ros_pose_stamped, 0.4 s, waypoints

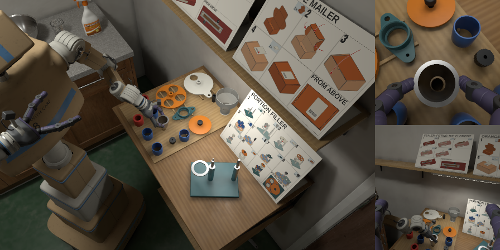R 283 -25 603, 18 98 -7, 98 -18 1, 126, tips 0 -74 146, 0 74 147. L 351 378 85, 46 27 -85, 50 -87 0, 52, tips 0 34 146, 0 -35 146. Base. Camera 858 -337 1289, -26 51 -82, 89 46 0
right_pose: {position: {x: 0.2834, y: -0.0251, z: 0.6034}, orientation: {x: -0.559, y: -0.473, z: -0.525, w: 0.434}}
right_gripper: {position: 0.1261}
right_thumb: {thumb_x: 0.0000, thumb_y: -0.0744, thumb_z: 0.1461}
right_index: {index_x: 0.0000, index_y: 0.0736, index_z: 0.1467}
left_pose: {position: {x: 0.3507, y: 0.3776, z: 0.0855}, orientation: {x: -0.929, y: -0.246, z: -0.267, w: 0.072}}
left_gripper: {position: 0.0523}
left_thumb: {thumb_x: 0.0000, thumb_y: 0.0337, thumb_z: 0.1455}
left_index: {index_x: 0.0000, index_y: -0.0351, index_z: 0.1462}
base: {forward: 0.0000, left: 0.0000, turn_left: 0.000}

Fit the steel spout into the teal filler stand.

right_pose: {position: {x: 0.2839, y: -0.0249, z: 0.6033}, orientation: {x: -0.558, y: -0.473, z: -0.526, w: 0.434}}
left_pose: {position: {x: 0.4053, y: 0.3445, z: 0.1320}, orientation: {x: -0.928, y: -0.213, z: -0.296, w: 0.069}}
left_gripper: {position: 0.0373}
left_thumb: {thumb_x: 0.0000, thumb_y: 0.0056, thumb_z: 0.1364}
left_index: {index_x: 0.0000, index_y: 0.0064, index_z: 0.1303}
base: {forward: -0.0001, left: 0.0001, turn_left: 0.000}
